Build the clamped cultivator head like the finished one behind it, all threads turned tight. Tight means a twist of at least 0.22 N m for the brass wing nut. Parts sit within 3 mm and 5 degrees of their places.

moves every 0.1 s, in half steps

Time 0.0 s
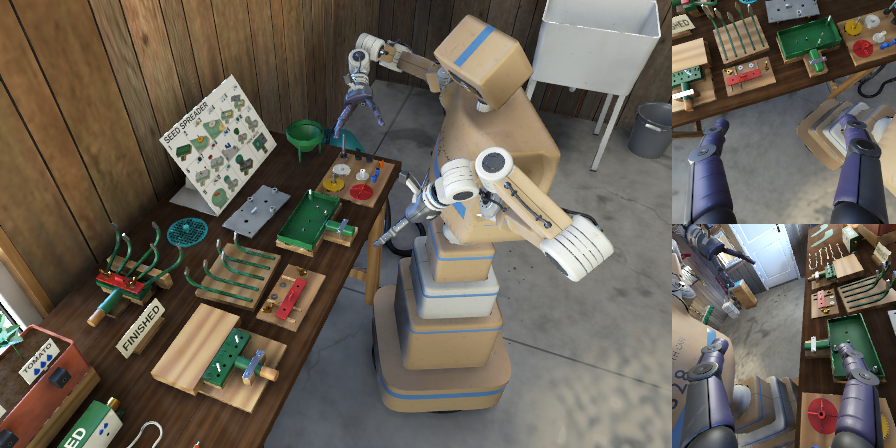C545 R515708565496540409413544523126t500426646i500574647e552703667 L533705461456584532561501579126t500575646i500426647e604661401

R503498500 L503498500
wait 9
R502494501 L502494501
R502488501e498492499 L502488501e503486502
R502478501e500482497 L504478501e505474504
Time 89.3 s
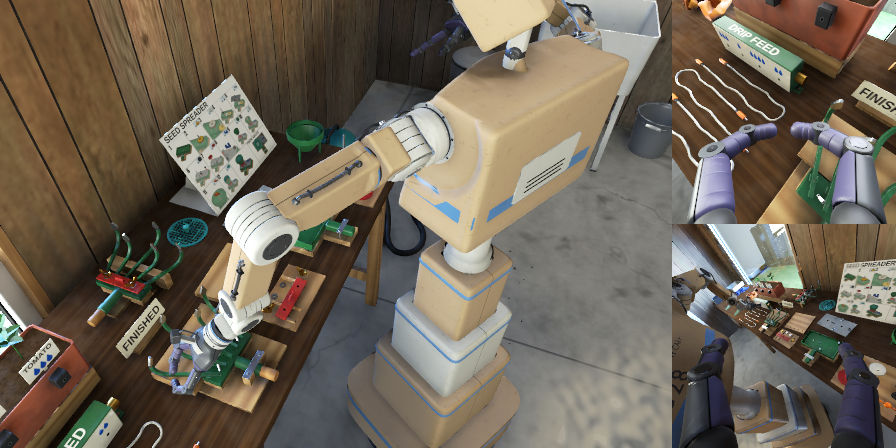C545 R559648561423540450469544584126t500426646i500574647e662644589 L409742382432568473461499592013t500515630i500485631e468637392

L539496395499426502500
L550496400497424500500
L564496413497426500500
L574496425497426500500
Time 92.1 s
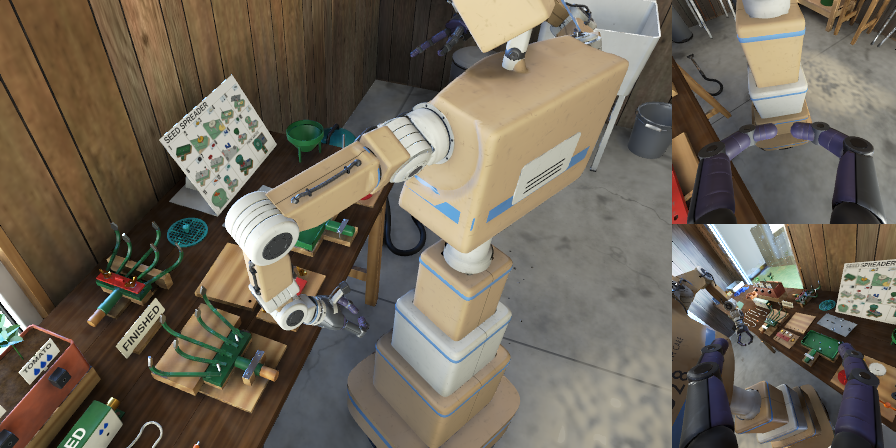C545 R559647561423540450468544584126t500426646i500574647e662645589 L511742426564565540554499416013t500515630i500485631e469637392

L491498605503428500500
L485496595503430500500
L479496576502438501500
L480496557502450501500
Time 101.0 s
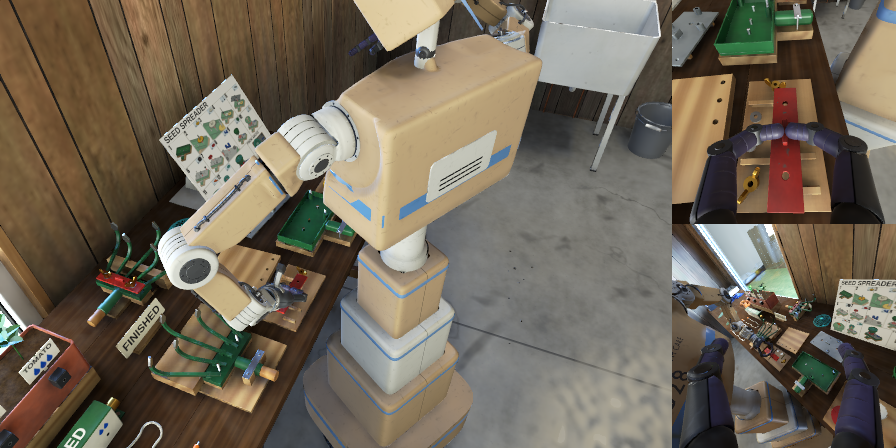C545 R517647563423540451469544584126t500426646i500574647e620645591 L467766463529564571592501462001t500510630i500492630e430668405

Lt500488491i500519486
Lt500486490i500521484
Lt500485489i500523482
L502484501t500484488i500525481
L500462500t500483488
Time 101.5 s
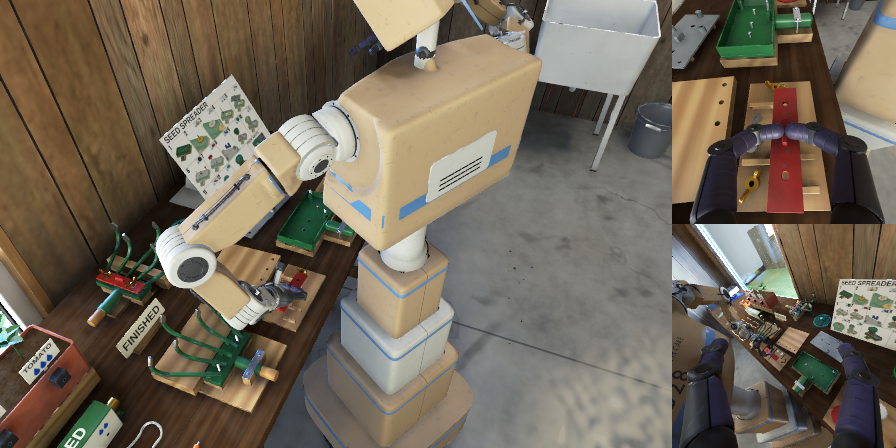C545 R517648563423540451469544584126t500426646i500574647e620645591 L467764463529564571592501462000t500509630i500492631e429667405

L501436498i500525480
L502420497
L489414492
L467418481501500498500
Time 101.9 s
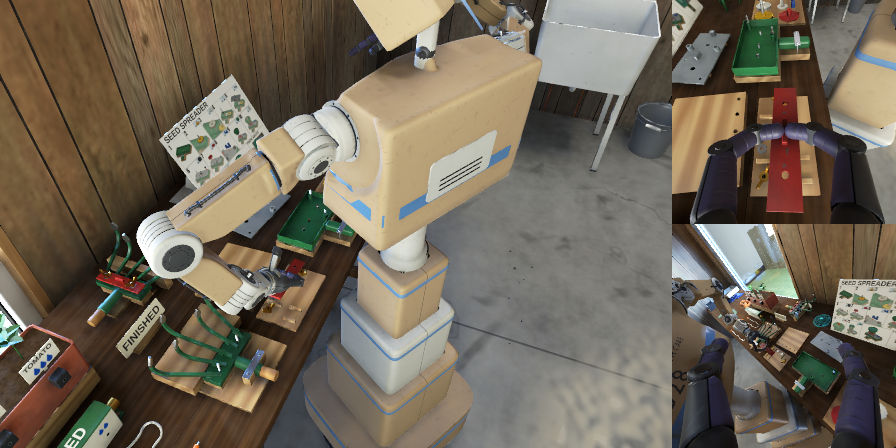C545 R517647563423540450469544584126t500426646i500574647e620645591 L465748462529565571592501462000t500509630i500492631e426654400

L446438468504500498500
L428466460507498498500
L420488454
L420496454504498498500
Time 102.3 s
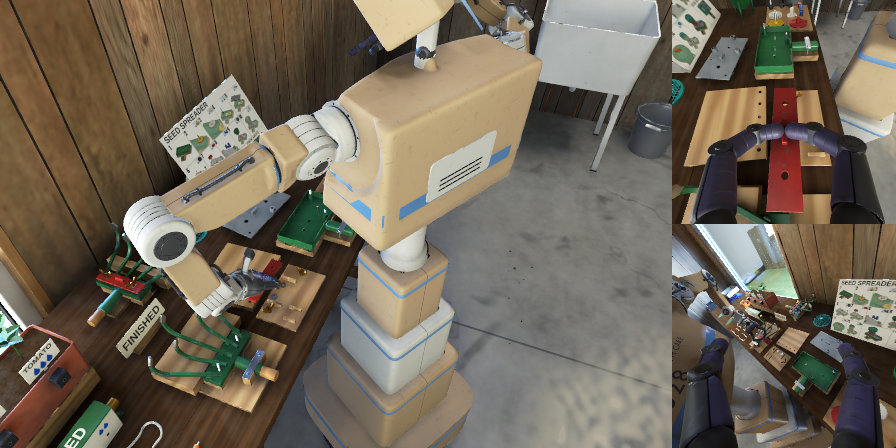C545 R517648563423540451469544584126t500426646i500574647e620645591 L450742453529562573593500463000t500509630i500492631e426642395

L426498459504498498500
L440498464504498498500
L462498475
L484496488
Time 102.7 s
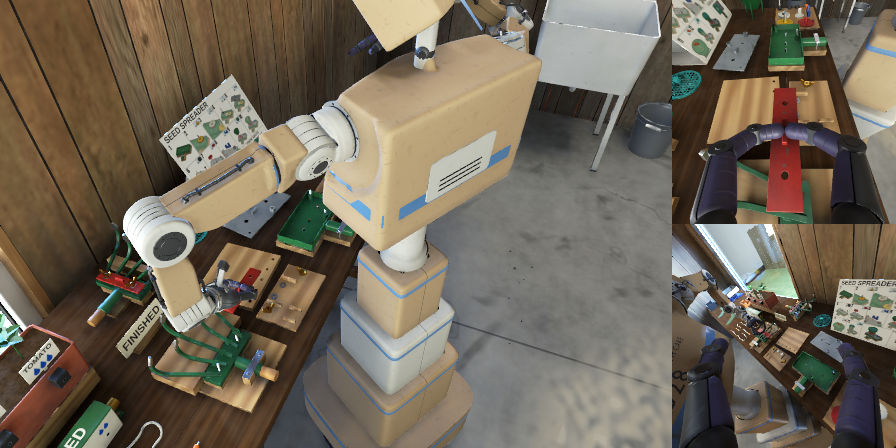C545 R516647563423540451469544584126t500426646i500574647e620645591 L438742447529560574593500464000t500509630i500492631e426642395

L497496498
hold
hold
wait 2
L504498501
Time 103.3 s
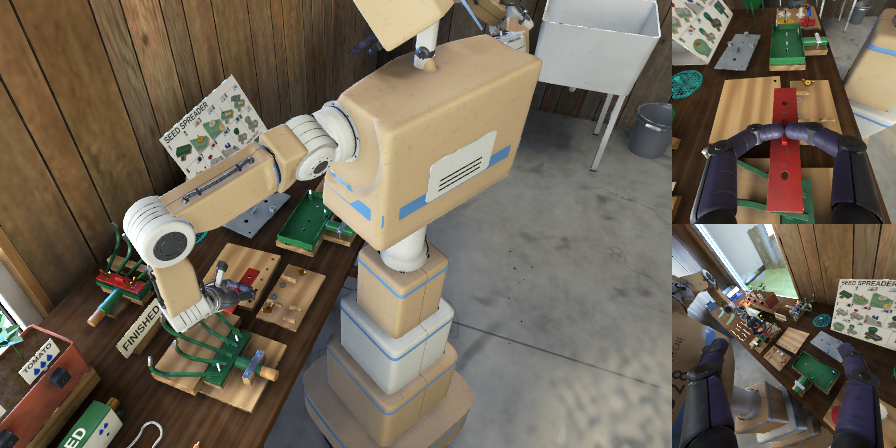C545 R517647563423540451469544584126t500426646i500574647e620645591 L438742447529560575593500464000t500509630i500492631e426642395

hold
hold
hold
B498502500
B490508500
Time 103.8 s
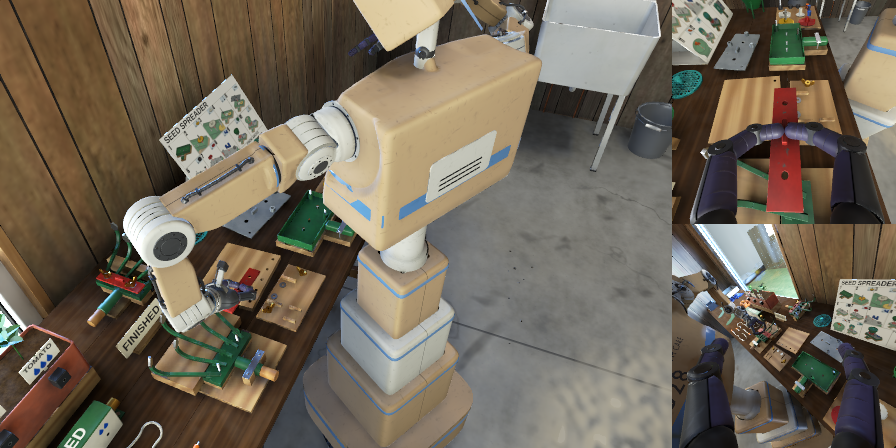C545 R517648563423540450469544584126t500426646i500574647e620645591 L438742447529560574593500464000t500509630i500492631e426642395

B479516500
B470523500
B464528500
B461531500
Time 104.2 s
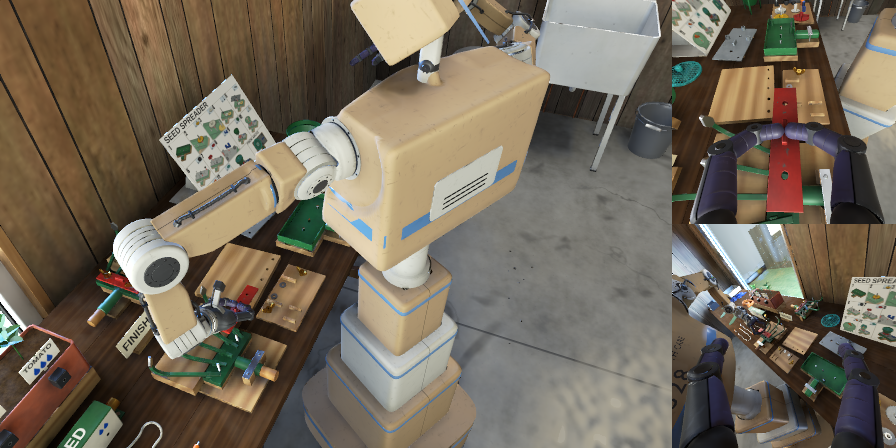C545 R517647546423540451469544584126t500426646i500574647e621644577 L438742430529560574593500464000t500509630i500492631e426642381

B461530500
B467525500
B475519500
B486511500
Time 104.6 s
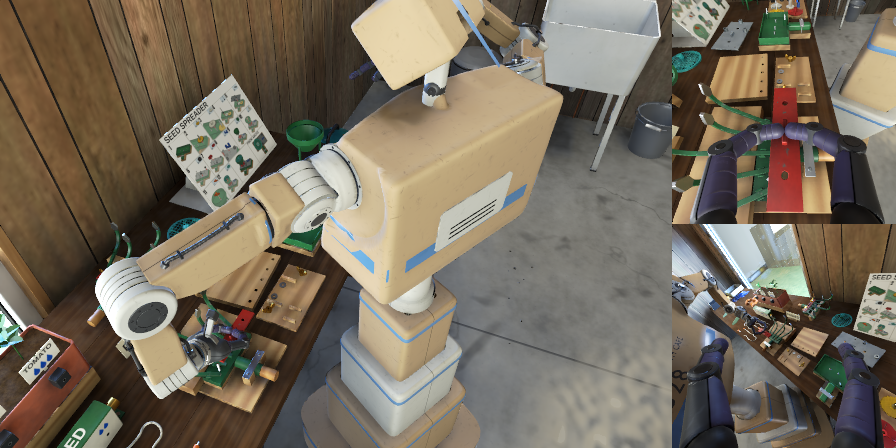C545 R516647529423540451469543584126t500426646i500574647e620645560 L438742414529560575593500464000t500509630i500492631e426642364

hold
hold
hold
hold
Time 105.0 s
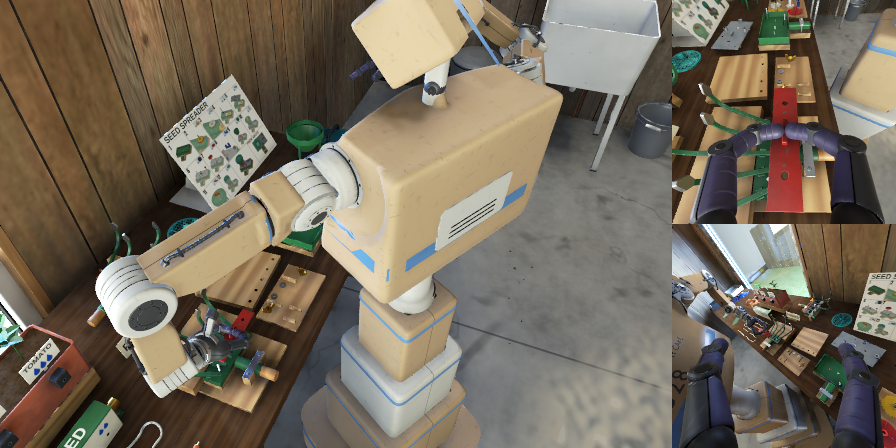C545 R516648531423540450469544584126t500426646i500574647e620645558 L438742415529560574593500464000t500509630i500492631e426642362

hold
hold
hold
hold
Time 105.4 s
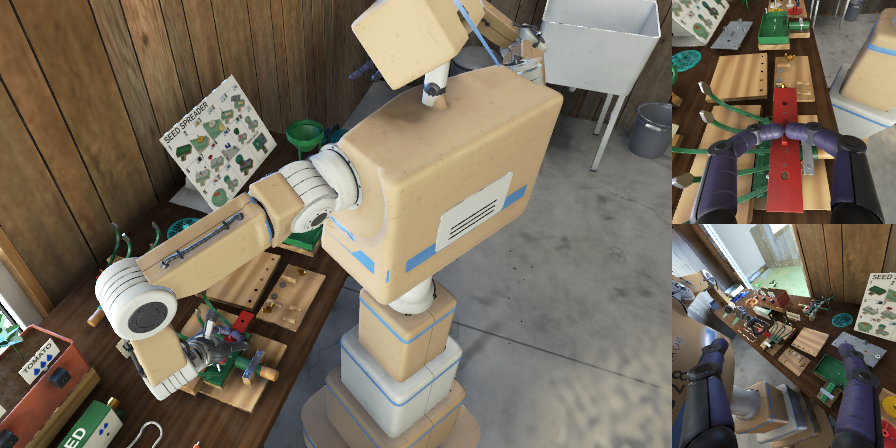C545 R516647530423540451469544584126t500426646i500574647e620645558 L438742414529560575593500464000t500509630i500492631e426642362

hold
hold
L504516498
L504536498
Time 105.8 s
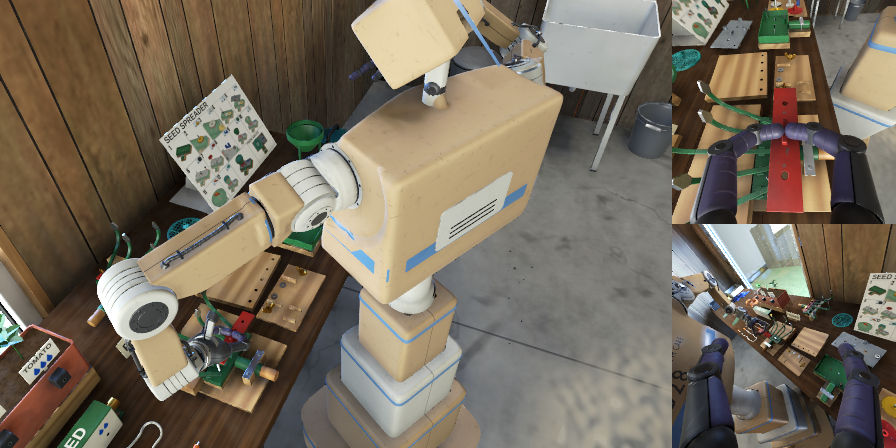C545 R516647530423540451469544584126t500426646i500574647e620645558 L438745414529560575593500464000t500509630i500492631e426643363

L504548498
L501546498
L501540498
L502530497
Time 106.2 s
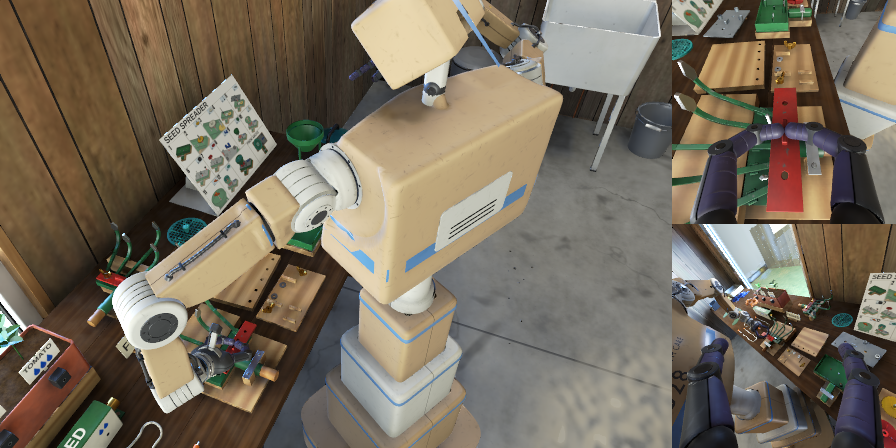C545 R516647530423540451469544584126t500426646i500574647e620645558 L438755414529560575593500464000t500509630i500492631e426654366

L504514498
hold
hold
L501496498
L498498499
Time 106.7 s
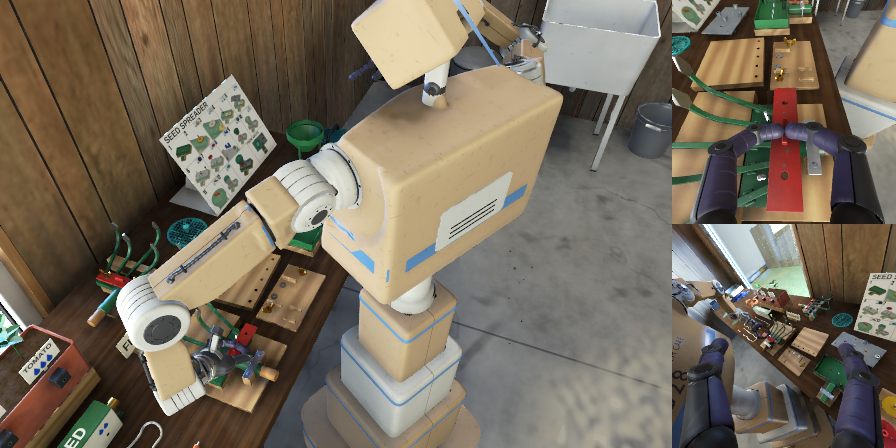C545 R516647530423540451469544584126t500426646i500574647e620645558 L438756414529560575593500464000t500509630i500492631e427656366

L488498503500498503500
L477498508
L470500510502498504500
L470504510
